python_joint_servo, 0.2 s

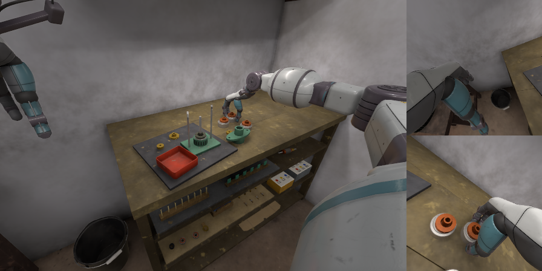R joints -6 87 40 75 89 -49 -1, 651 -868 22, 2 -1 -100, 96 -28 2, 53, tips 21 18 153, 34 93 155, 9 89 154. L joints 141 20 -80 103 70 -96 81, 722 -110 282, 0 0 -100, -100 0 0, 119, tips 22 14 152, 30 -130 154, 6 -130 154. Torso joints 278. Camera 234 -71 449, 52 -67 -53, -79 -61 0
right.servo_j([-0.108, 1.519, 0.700, 1.304, 1.560, -0.855, -0.025])
right.gripper.move(0.053)
right.move_thumb(0.021, 0.018, 0.153)
right.move_index(0.034, 0.093, 0.155)
right.move_middle(0.009, 0.089, 0.154)
left.servo_j([2.468, 0.346, -1.402, 1.803, 1.228, -1.682, 1.407])
left.gripper.move(0.119)
left.move_thumb(0.022, 0.014, 0.152)
left.move_index(0.030, -0.130, 0.154)
left.move_middle(0.006, -0.130, 0.154)
torso.move(0.278)

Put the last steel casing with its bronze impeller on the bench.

right.servo_j([-0.107, 1.519, 0.701, 1.304, 1.560, -0.857, -0.025])
right.gripper.move(0.054)
right.move_thumb(0.022, 0.017, 0.153)
right.move_index(0.034, 0.094, 0.155)
right.move_middle(0.009, 0.091, 0.154)
